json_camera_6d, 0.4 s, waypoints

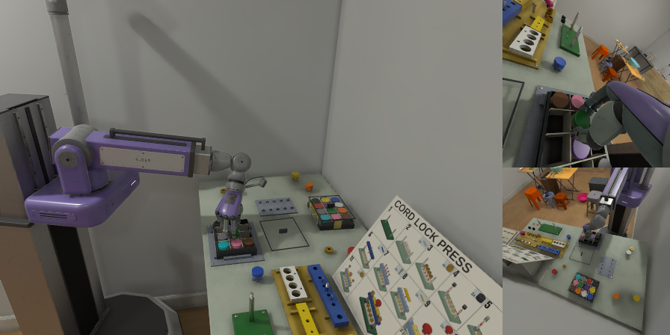R -58 215 1126, 1 91 42, -34 40 -85, 29, tips 14 22 122, 24 66 123, 5 66 123, -8 29 64, -17 31 57. Base. Camera 1539, 1 -90 -43
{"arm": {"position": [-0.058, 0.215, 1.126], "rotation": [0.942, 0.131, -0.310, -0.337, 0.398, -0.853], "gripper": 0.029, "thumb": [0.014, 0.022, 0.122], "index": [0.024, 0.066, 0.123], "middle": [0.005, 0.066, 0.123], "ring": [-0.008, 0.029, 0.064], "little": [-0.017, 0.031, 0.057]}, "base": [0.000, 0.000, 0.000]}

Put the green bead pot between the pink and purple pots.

{"arm": {"position": [-0.057, 0.215, 1.126], "rotation": [0.942, 0.131, -0.310, -0.337, 0.398, -0.853], "gripper": 0.032, "thumb": [0.014, 0.020, 0.122], "index": [0.024, 0.069, 0.123], "middle": [0.005, 0.069, 0.123], "ring": [-0.008, 0.029, 0.064], "little": [-0.016, 0.031, 0.057]}, "base": [0.000, 0.000, 0.000]}
